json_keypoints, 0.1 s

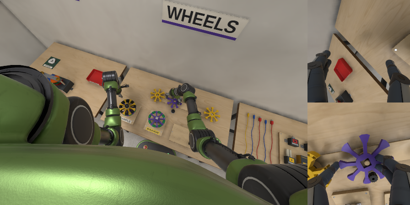R 544 -19 47, 0 0 -100, -19 -98 0, 83, tips 0 -54 146, 12 46 146, -12 45 147. L 488 404 147, 51 23 -83, -75 -34 -56, 126, tips 0 75 145, 12 -74 147, -12 -74 147. Base. Camera 91 17 963, 39 11 -92, 27 -96 0
{"right": {"points": [544.0, -19.3, 166.6, 554.1, 31.0, 46.6, 534.5, -69.7, 46.6], "thumb": [0.0, -54.1, 145.5], "index": [11.5, 45.8, 146.3], "middle": [-11.5, 45.5, 146.5]}, "left": {"points": [426.5, 376.6, 246.1, 432.8, 379.4, 105.8, 543.0, 429.1, 187.8], "thumb": [0.0, 75.2, 145.4], "index": [11.5, -74.1, 146.5], "middle": [-11.5, -74.1, 146.5]}, "base": [0.0, 0.0, 0.000]}

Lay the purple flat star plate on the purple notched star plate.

{"right": {"points": [544.0, -19.1, 167.2, 552.4, 22.8, 47.2, 536.1, -61.1, 47.2], "thumb": [0.0, -39.4, 145.6], "index": [11.5, 34.4, 146.3], "middle": [-11.5, 33.8, 146.1]}, "left": {"points": [426.5, 376.6, 246.0, 432.8, 379.4, 105.7, 543.0, 429.2, 187.7]}}
